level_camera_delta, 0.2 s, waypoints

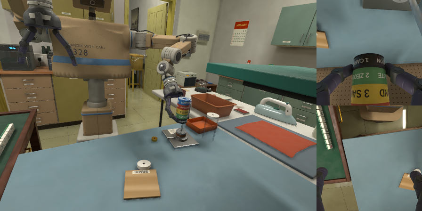R -351 72 526, 0 100 0, 95 0 33, 126, tips 0 -74 146, 0 74 147. L 118 264 592, 31 71 -63, 89 0 45, 41, tips 0 29 145, 0 -29 146. Base. Camera 425, 3 35 94, 100 -8 0

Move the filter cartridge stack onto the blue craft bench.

R500500500500500500500 L490540470499501500486t500468487i500546477 B500499500
